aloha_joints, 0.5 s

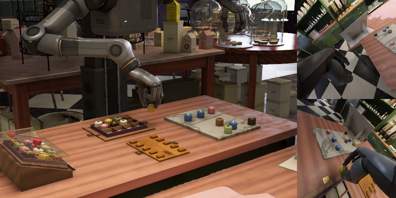R joints -8 61 -13 123 49 -51 9, 491 -301 80, 2 1 -100, 90 43 2, 9, tips 16 28 123, 25 63 124, 6 44 66, -13 41 59. L joints 66 111 -59 132 -98 56 -131, 451 244 291, 0 0 -100, -100 0 0, 32, tips 17 -23 124, 26 -71 125, 6 -71 124, -15 -72 121. Torso joints 752. Camera 1509 -1359 506, -67 69 -27, 72 70 -1
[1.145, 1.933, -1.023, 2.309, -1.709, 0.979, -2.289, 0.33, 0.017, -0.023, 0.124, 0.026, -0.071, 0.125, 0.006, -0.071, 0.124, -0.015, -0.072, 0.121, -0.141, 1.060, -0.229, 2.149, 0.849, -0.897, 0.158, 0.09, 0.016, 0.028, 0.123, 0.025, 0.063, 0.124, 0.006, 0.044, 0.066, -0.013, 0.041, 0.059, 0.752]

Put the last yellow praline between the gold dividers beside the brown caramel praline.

[1.145, 1.930, -1.023, 2.307, -1.712, 0.981, -2.288, 0.33, 0.017, -0.023, 0.124, 0.026, -0.071, 0.125, 0.006, -0.071, 0.124, -0.015, -0.071, 0.121, -0.403, 1.086, -0.068, 2.204, 0.852, -0.807, 0.147, 0.00, 0.018, 0.033, 0.122, 0.024, 0.058, 0.123, 0.006, 0.044, 0.066, -0.013, 0.041, 0.059, 0.752]
